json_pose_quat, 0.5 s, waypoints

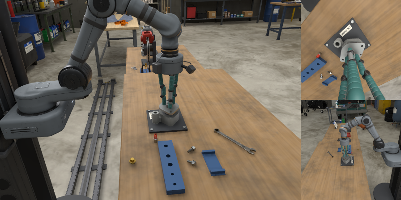R 570 1 89, 0 0 -100, -6 100 0, 27. Base. Camera 438 -808 525, 6 89 -46, 100 -8 -3
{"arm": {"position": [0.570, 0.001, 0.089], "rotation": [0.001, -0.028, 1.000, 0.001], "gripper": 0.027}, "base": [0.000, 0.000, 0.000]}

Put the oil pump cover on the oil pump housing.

{"arm": {"position": [0.570, 0.001, 0.077], "rotation": [0.002, -0.028, 1.000, 0.001], "gripper": 0.017}}
